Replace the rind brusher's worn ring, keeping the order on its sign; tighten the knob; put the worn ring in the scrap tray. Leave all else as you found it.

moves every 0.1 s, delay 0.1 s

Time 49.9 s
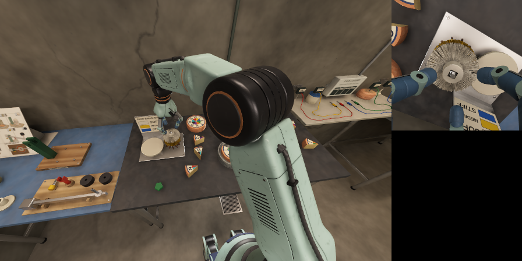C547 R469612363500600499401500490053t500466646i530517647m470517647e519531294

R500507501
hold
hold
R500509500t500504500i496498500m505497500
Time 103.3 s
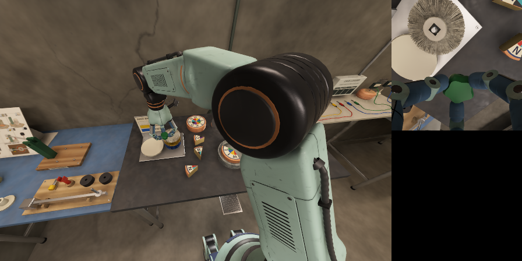C547 R467606350500600499536499407028t500481646i520512646m479512646e522523284

R506509537501497500500
R504518523501498500500
R502518510
R501514503
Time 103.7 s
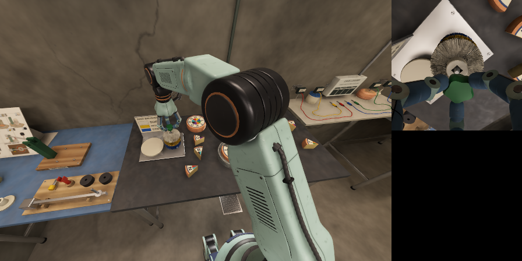C547 R469612364500600500540500408028t500481646i520512646m479512646e519532295

R500511500
R499509499
R500505499
hold
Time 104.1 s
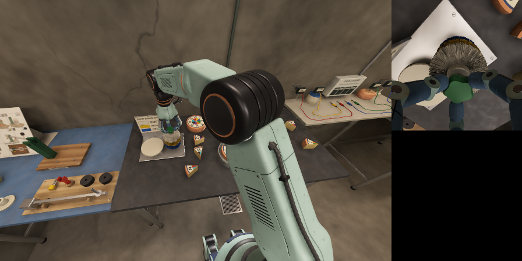C547 R469615364500600500540500408028t500481646i520511645m479512646e518532296

hold
R501502499500523500500
R502502499500546500500i468484478m534483476
R502502499500555500500
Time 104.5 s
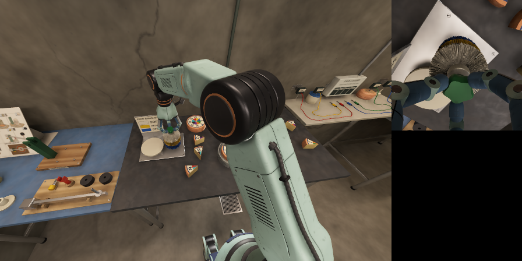C547 R469615364500600500508500400028t500481646i520511645m479512646e519532296

R501502499499556500500
R501501498499556500500
R501501498500557500500
R501502498500557500500
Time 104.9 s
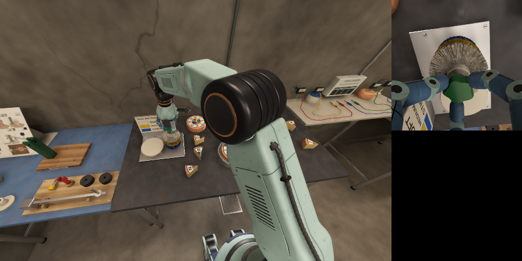C547 R470616364500600500431500428028t500481646i520511645m479512645e519532295

R500502498499555500500
R500501498499557500500
R499501498500557500500
R499502498500556500500
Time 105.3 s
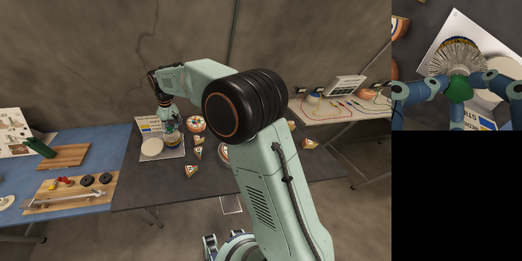C547 R470616363500600500400500491028t500481646i520511645m479512645e519532295

R499502499499557500500
R498502499499556500500i467485478m534482477
R498501499500556500500
R498501500500556500500
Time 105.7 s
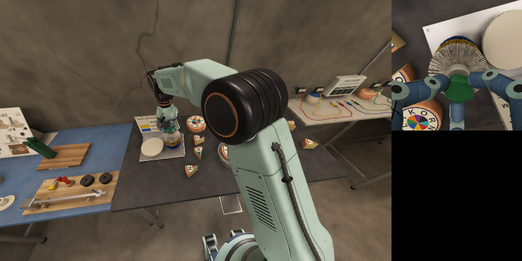C547 R470616363500600500427500568028t500481646i521511645m480512645e519532295

R498502500500556500500
R498502501500556500500
R499502501500556500500
R499501501500556501500
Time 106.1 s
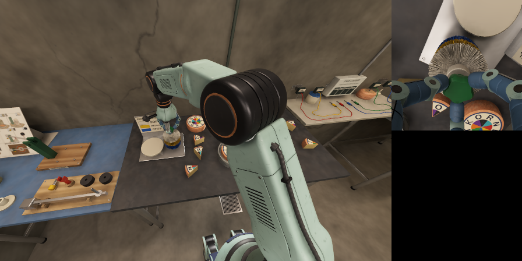C547 R469616363500600500512500599028t500481646i521511645m479512645e518532295

R499501502500556501500
R499502502500556500500
R500502502499555500500t500525486i466486478
R500501502500556500500
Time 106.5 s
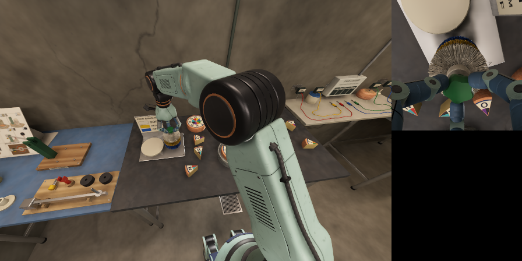C547 R468616363500600500576500565028t500481646i521511645m479512645e518532295

R501501502500556500500
R501501502500555500500
R502500502500555500500
R502498501500556500500
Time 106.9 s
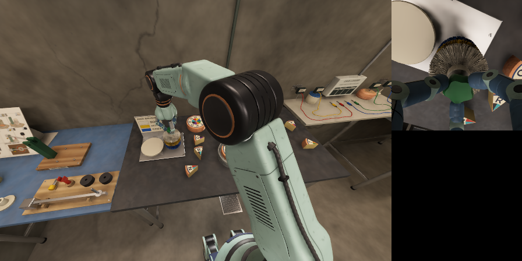C547 R468616363500600500599500488028t500481646i520512645m479512645e518533296

R502498501500552500500
R502498500500533500500
hold
hold
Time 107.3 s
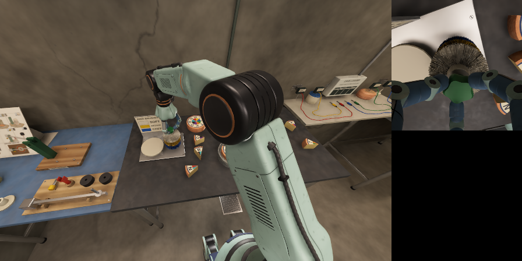C547 R469616364500600500574500433028t500481646i520512645m479512646e518533296

hold
Rt500513494i481492491m519490490
R501500500t500501500i499500500m501500500
Rt500498500i502501500m498501500
Rt500496500i503502500m497502500
Rt500492500i505503500m496503500
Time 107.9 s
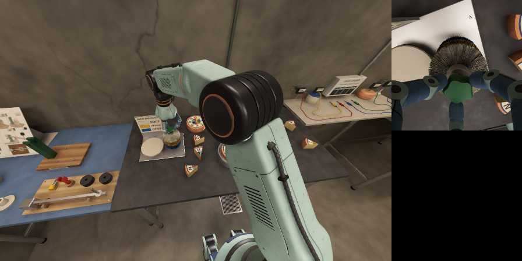C547 R469616364500600500575500433034t500478646i522513646m476513646e518533296

R501500499500496500500t500491500i505503501m496503501
R500500499500477500500t500494500i502501500m498502500
R500500500500456500500i500500501m500500501
R500500500500447500500m501499500
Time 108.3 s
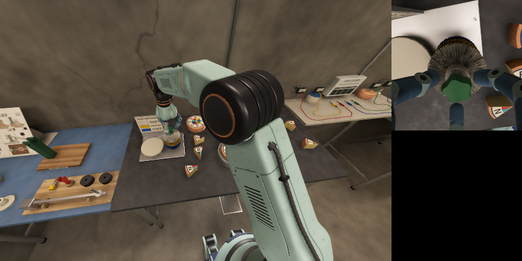C547 R469616364500600500593500462044t500470646i526515646m473516646e518533296

R500500500500445500500
R500500500500444500500
R500500500500445500500
R500499500500445500500
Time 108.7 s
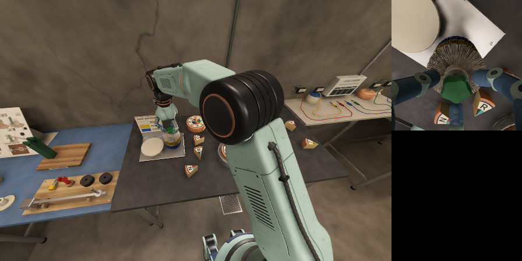C547 R469616364500600500590500543043t500470646i525515647m474515647e518532296

R500499500500444500500i501500500
R500500500500445500500
R500500500500445500500
R500500500500444500500
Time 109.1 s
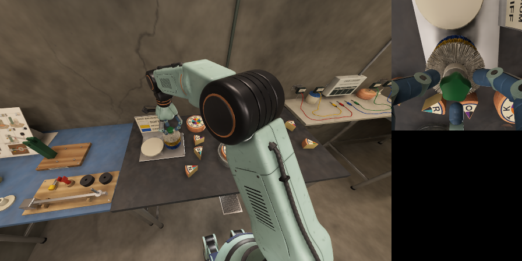C547 R469616364500600500538500593044t500470646i526515647m474515647e518532296

R500500500500445500500
R500500500500445500500
R500500500500444500500
R500500500500444500500
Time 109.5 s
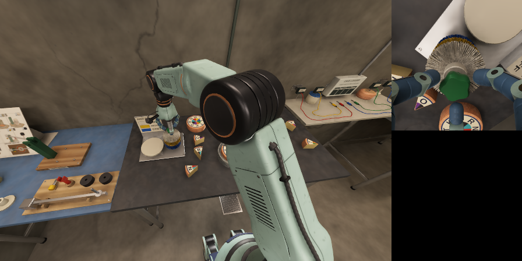C547 R469616364500600500447500585044t500470646i526515647m474515647e518532295

R500499500500445500500
R500499500500444500500
R500500499500444500500
R500500499500444500500
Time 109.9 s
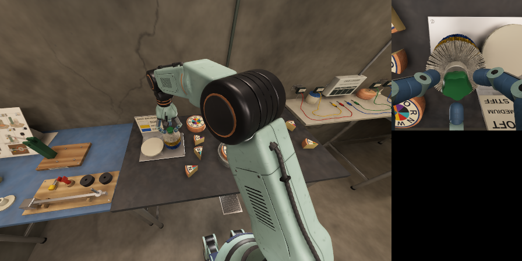C547 R469615363500600500404500529044t500470646i526515647m474515647e518532295

R500500500500444500500
R500500500500444500500
R500500500501445500500
R500500500501444500500
